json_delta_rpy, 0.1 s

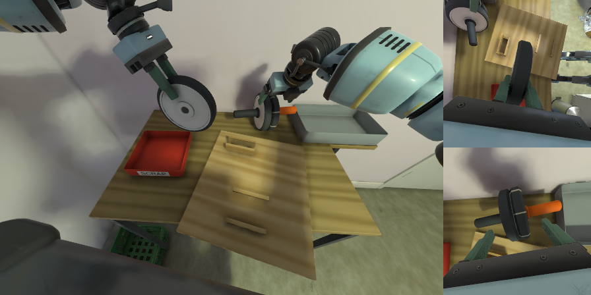R 741 -78 875, 48 15 -86, 32 -95 1, 100. L 549 195 981, -1 -46 -89, -100 4 -1, 28. Base. Head 12 49. Camera 233 16 1160, 65 13 -75, 20 -98 0

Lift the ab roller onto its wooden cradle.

{"right": {"position": {"x": 5.5, "y": 1.7, "z": -8.8}}, "left": {"grip": 0.00}}
